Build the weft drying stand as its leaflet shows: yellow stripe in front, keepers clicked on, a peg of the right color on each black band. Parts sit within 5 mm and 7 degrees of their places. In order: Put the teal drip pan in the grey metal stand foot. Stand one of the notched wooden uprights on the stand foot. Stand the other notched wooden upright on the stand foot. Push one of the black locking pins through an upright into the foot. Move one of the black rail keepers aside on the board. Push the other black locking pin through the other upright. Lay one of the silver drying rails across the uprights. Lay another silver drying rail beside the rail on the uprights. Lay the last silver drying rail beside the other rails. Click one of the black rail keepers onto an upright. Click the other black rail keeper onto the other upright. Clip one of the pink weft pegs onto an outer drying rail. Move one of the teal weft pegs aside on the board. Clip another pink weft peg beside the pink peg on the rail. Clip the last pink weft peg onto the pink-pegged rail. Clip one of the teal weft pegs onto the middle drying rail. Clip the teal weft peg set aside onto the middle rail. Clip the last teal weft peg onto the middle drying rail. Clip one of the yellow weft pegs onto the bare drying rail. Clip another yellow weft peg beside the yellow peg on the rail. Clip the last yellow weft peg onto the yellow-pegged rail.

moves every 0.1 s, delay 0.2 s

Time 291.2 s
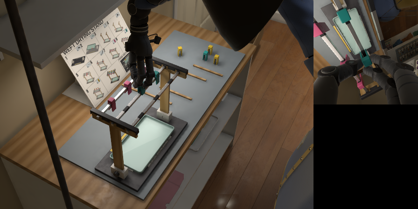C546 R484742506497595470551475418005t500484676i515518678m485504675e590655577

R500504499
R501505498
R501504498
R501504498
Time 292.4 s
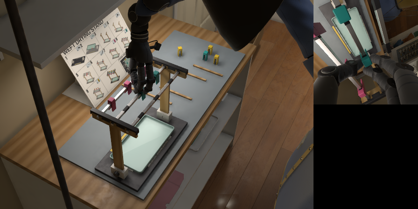C546 R484748507497595470551475418005t500484676i515518678m485504675e589659579

Rt500501500i500499500m500499500
Rt500499500i500501500m500501500
Rt500497500i500503500m500503500
Rt500496500i500503500m500505500
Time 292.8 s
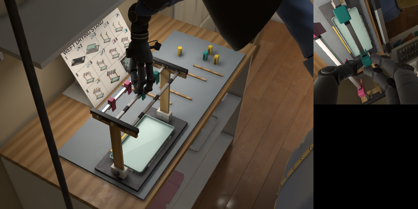C546 R484748507497595470551475418006t500483677i515519678m485504676e589659579

Rt500492500i500507500m500513501
Rt500495500m500515502
Ri500502500m500514502
Rt500499500i500498500
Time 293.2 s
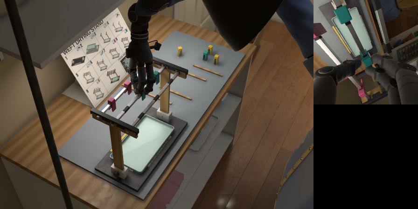C546 R484748507497595470551475418019t500477677i515524678m485512676e589659579

hold
hold
hold
hold
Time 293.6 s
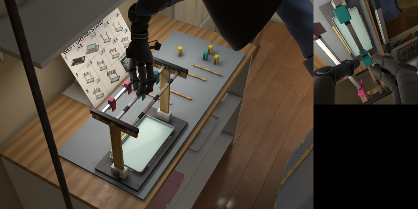C546 R484748507497595470551475418026t500475677i515523678m485523678e589659579

R501488499e502494496
R502478501e506489495
R509475512500500501500e516490503
R517480528500500502500e526494513
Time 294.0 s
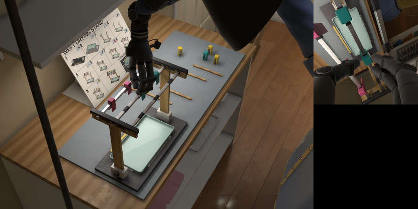C546 R484744507497595470551475418026t500475677i515523678m485523678e590656578

R525484544e536498521
R530488553500500501500e541500523
R532494557501500501500e543503524
R532499556501500501500e542506524
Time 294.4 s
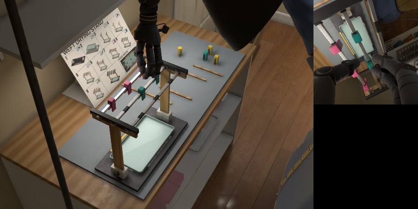C546 R493737524494595469552477418026t500475677i515523678m485523678e606654586

R531504554501499501500e539509522
R530509553501499501500e537511521
R530513553501500501500e535514520
R531516554e535516520
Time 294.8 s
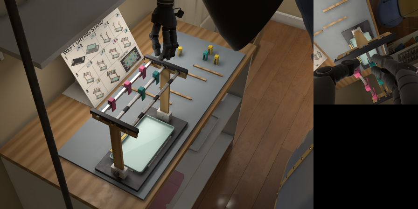C546 R505739545492595469553478418026t500475677i515523678m485523678e620657594

R531520554501500501500e533518519
R530522554e532519518
R530526553501500501500e531521517
R529527551
